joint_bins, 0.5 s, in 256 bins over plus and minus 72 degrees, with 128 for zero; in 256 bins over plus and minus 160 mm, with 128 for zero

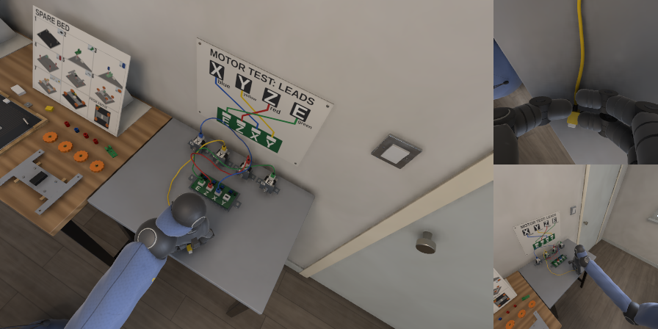R joints 9 7 6 103 18 -116 11, 678 -368 10, -2 4 -100, 82 -57 -4, 5, tips 0 -16 158, 15 9 159, -15 13 161. Torso joints 894. Base. Camera 493 -522 838, 54 12 -83, 43 -89 15

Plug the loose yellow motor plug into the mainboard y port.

118 132 122 149 119 153 168 0 128 130 127 128 128 128 128 127 128 128 128 128 128
